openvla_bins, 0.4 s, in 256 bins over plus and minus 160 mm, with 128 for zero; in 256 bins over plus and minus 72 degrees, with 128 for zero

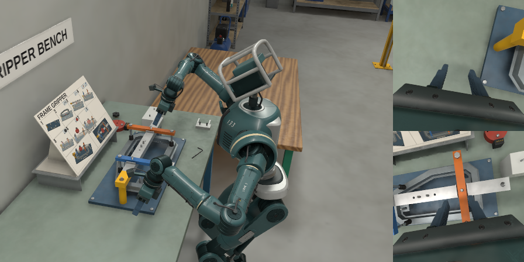R -184 -51 1791, -43 74 51, 13 -51 85, 45. L -214 282 1419, -44 79 42, 17 -38 91, 49. Base. Camera 1086, 5 -86 -51

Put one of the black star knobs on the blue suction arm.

128 128 128 128 128 128 104 128 128 128 128 128 128 114 122 84 145
